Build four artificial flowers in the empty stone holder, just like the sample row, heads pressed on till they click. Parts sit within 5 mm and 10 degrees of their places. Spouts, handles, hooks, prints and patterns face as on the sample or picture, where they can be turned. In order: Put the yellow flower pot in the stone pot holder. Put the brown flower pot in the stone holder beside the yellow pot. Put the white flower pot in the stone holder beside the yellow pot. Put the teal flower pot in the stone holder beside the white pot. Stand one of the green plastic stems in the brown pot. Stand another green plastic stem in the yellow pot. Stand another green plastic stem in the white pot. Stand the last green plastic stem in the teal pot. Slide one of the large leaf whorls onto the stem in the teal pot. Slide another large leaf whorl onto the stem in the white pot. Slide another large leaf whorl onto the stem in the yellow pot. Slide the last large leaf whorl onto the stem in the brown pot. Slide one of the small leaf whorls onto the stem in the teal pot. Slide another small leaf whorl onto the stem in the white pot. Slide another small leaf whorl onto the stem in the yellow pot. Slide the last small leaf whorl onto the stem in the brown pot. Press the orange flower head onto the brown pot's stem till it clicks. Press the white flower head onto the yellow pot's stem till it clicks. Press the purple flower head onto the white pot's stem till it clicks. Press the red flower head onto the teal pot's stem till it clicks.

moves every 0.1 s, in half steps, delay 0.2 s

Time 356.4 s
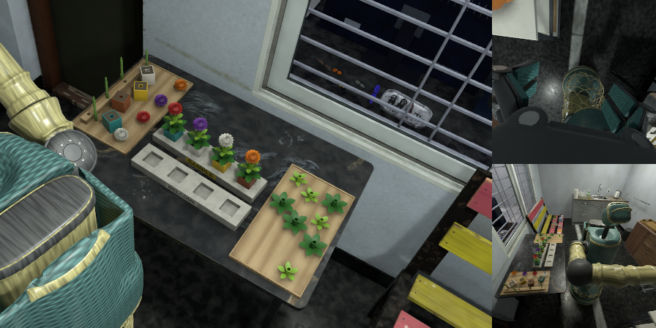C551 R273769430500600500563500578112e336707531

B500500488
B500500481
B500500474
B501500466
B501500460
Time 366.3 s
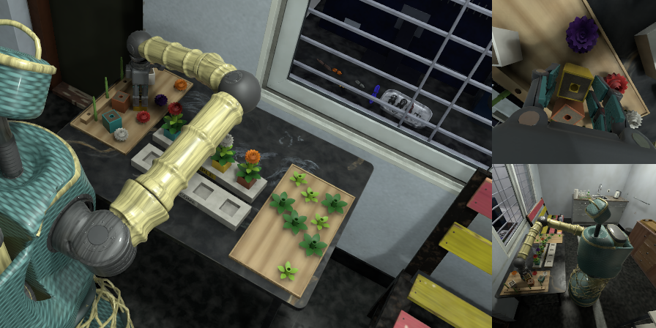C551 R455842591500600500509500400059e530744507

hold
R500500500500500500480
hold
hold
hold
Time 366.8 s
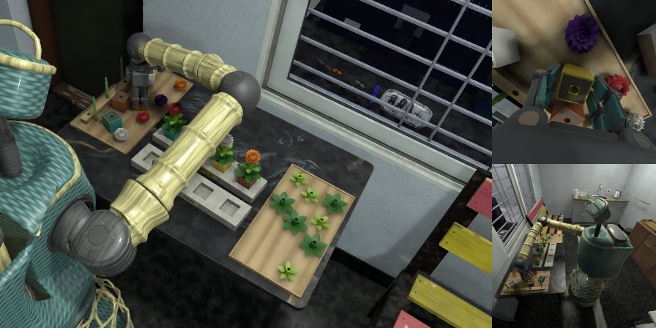C551 R455844591500600500509500400053e531745508

hold
hold
R498482501
R498462501
R500434500
R501412497
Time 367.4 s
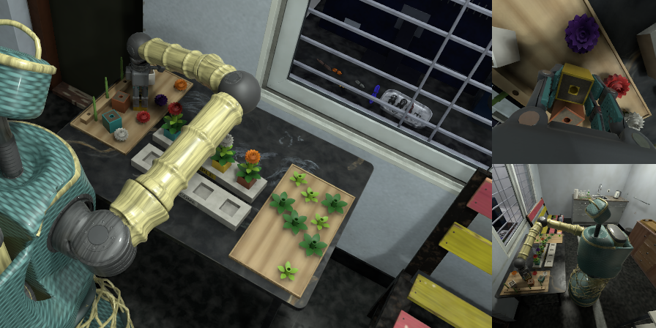C551 R455843591500600500509500400048e530744508

R499400498
R500396500500500500500
R500394500
R500396500
R501404497500504500500e492450482
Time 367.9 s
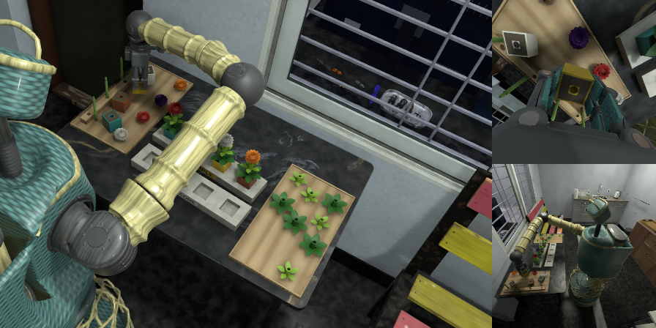C551 R455819591500600500509500400048e531732503

R507418490500506500500
R520444471500508500500
R534472449498512501500
R548494432498516501500
R556504421500518500500
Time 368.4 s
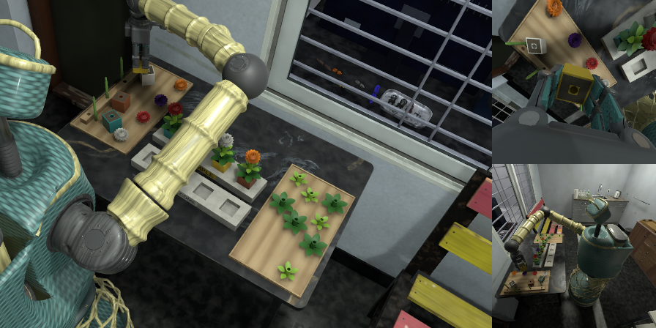C551 R457795588500600501505501400048e532720496

R558508416500518500500
R559508413497518499500
R561510412497520499500
R559508413498520501500
R561508412498518501500
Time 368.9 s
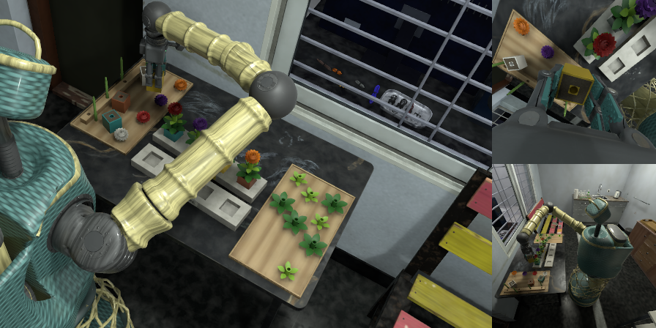C551 R472796566500600501488501401048e549716477

R561508412497518499500
R559508413497520499500
R558508416499520498500
R560506415500520500500
R559508413498518501500
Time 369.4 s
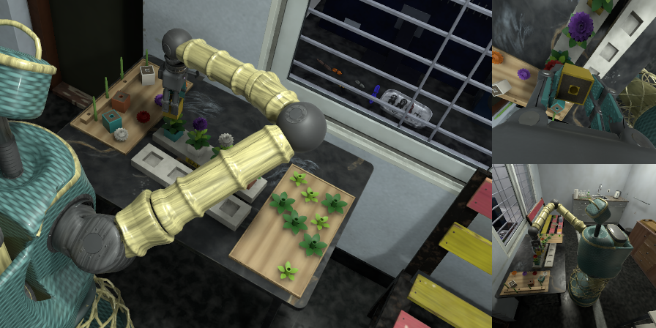C551 R488799542500600500470500405048e564715452

R559508413497518499500
R557510419497518499500
R549516429497516499500
R542528439499514498500
R539552447499512498500e527548439
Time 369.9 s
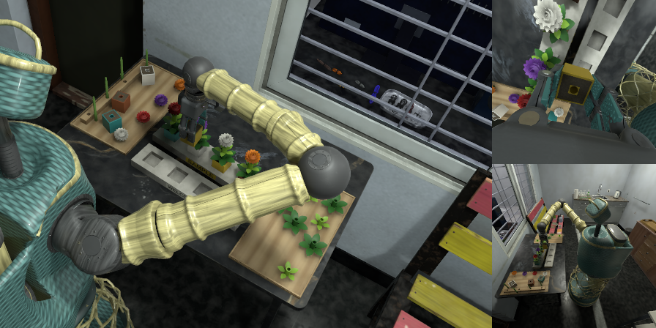C551 R504801518499600501453500411048e575720424

R536574450e527556448
R532584454498502501500e521552460
R524578462e517546466
R514560474
R510540484
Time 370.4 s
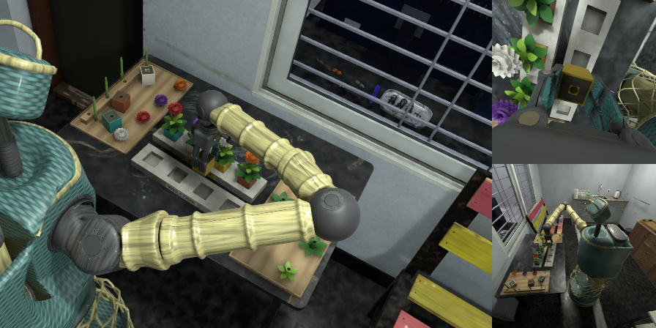C551 R514817503499600500446500416048e581733407

R506518493
hold
hold
hold
R498498501
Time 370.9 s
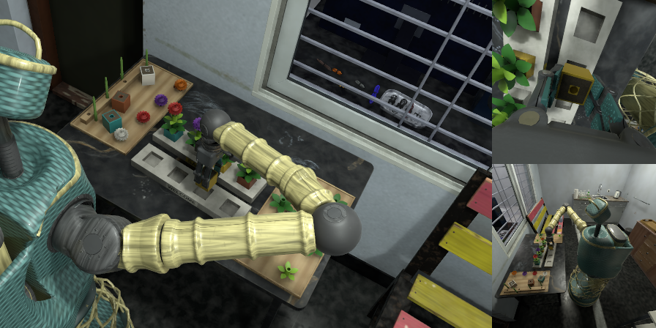C551 R517827499499600500446500416048e583738403

hold
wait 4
R496514502
R494528501500502500500
R496536500
R497538499
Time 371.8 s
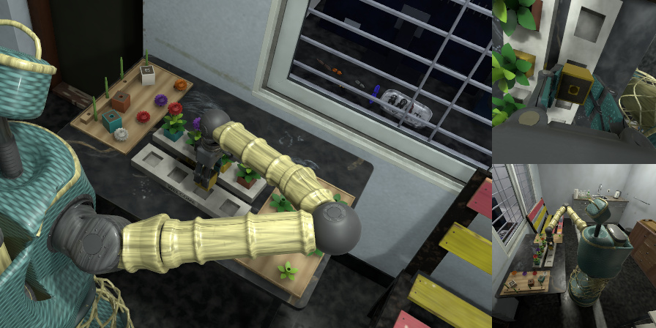C551 R517828499499600500446500416048e583738404

R499530498
R500522500
R500518500
R498520501
R498522501
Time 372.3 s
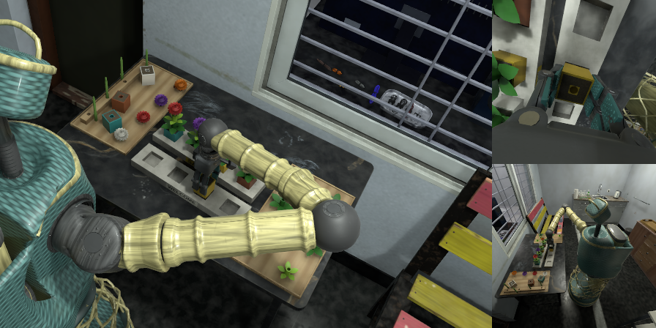C551 R516837499499600500445500416048e584741407

R498522501
hold
R500500500
hold
hold
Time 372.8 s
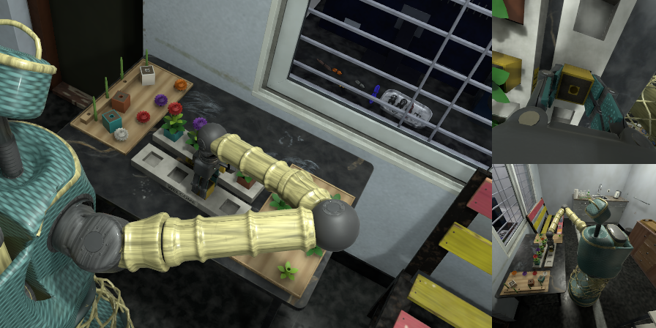C551 R516841499499600500445500416048e584742408

hold
hold
R498498501500500500511
hold
hold
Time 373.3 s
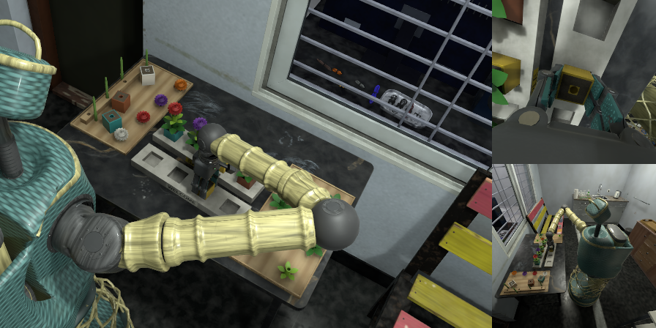C551 R516842499499600500445500416048e584743409

hold
hold
hold
R500500500500500500491
hold
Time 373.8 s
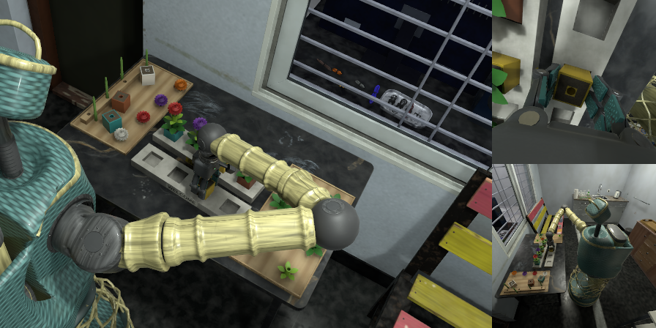C551 R516842499499600500446499416058e584742409

hold
R498498501
R498498501500500500509
hold
hold
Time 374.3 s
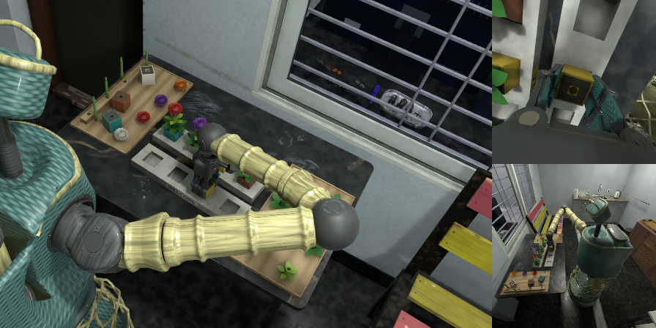C551 R516842499499600500446499416050e584743409

hold
hold
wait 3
R500498500502500499509
hold
hold
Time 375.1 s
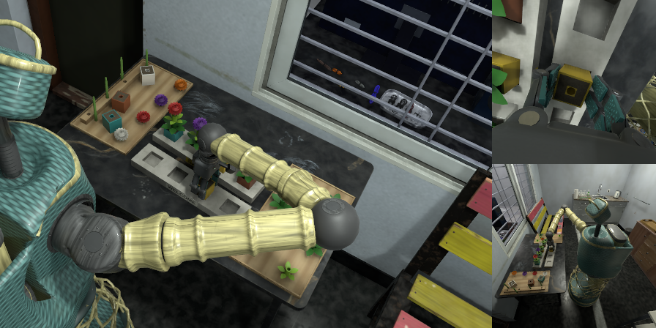C551 R516842499499600499446499416058e584743409

R499500503
hold
hold
hold
hold
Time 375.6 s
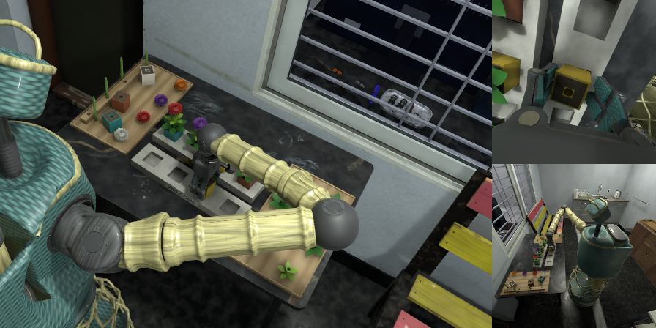C551 R516842499499600500446500416067e584743409

R500498500500502500477
hold
hold
hold
R498496501
R498486501500500500493
